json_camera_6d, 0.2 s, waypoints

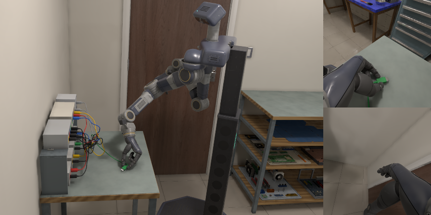R -20 -111 2239, -8 93 36, -95 -18 26, 96, tips 15 -12 123, 21 106 124, 4 106 125, -13 107 122, -28 104 102. L -166 271 1536, -44 88 -20, -89 -39 24, 4, tips 16 -33 124, 16 -60 125, 7 -44 66, -10 -40 59, -21 -40 53. Base. Camera 834, 8 -93 -36
{"right": {"position": [-0.020, -0.111, 2.239], "rotation": [-0.302, 0.319, -0.898, -0.950, -0.177, 0.257], "gripper": 0.096, "thumb": [0.015, -0.012, 0.123], "index": [0.021, 0.106, 0.124], "middle": [0.004, 0.106, 0.125], "ring": [-0.013, 0.107, 0.122], "little": [-0.028, 0.104, 0.102]}, "left": {"position": [-0.166, 0.271, 1.536], "rotation": [-0.131, -0.282, -0.951, -0.888, -0.394, 0.239], "gripper": 0.004, "thumb": [0.016, -0.033, 0.124], "index": [0.016, -0.060, 0.125], "middle": [0.007, -0.044, 0.066], "ring": [-0.010, -0.040, 0.059], "little": [-0.021, -0.040, 0.053]}, "base": [0.000, 0.000, 0.000]}

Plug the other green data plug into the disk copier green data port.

{"right": {"position": [-0.020, -0.111, 2.239], "rotation": [-0.302, 0.319, -0.898, -0.950, -0.178, 0.256], "gripper": 0.096, "thumb": [0.015, -0.012, 0.123], "index": [0.021, 0.106, 0.124], "middle": [0.004, 0.106, 0.125], "ring": [-0.013, 0.107, 0.122], "little": [-0.028, 0.104, 0.102]}, "left": {"position": [-0.169, 0.273, 1.538], "rotation": [-0.215, -0.316, -0.924, -0.919, -0.255, 0.301], "gripper": 0.000, "thumb": [0.015, -0.041, 0.122], "index": [0.017, -0.054, 0.124], "middle": [0.007, -0.044, 0.064], "ring": [-0.011, -0.041, 0.058], "little": [-0.021, -0.040, 0.053]}, "base": [0.000, 0.000, 0.000]}
